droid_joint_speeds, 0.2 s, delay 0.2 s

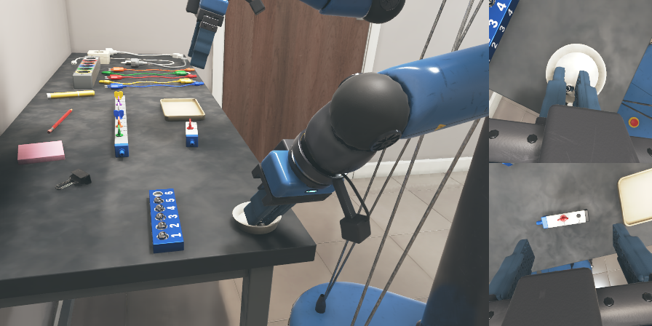R joints 0 0 112 1 -96 -4, 485 -214 915, 27 2 -96, 7 -100 0, 94. L joints 11 -16 94 36 -64 -91, 393 155 765, 36 -47 -81, -90 -42 -15, 15. Torso joints 745. Camera 478 622 1049, -11 -91 -40, -99 10 6

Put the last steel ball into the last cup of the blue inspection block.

[0.00, 0.00, 0.00, 0.00, 0.00, 0.00, 0.00, 0.00, 0.00, 0.00, 0.00, 0.00, 0.00, 0.89, 0.000]
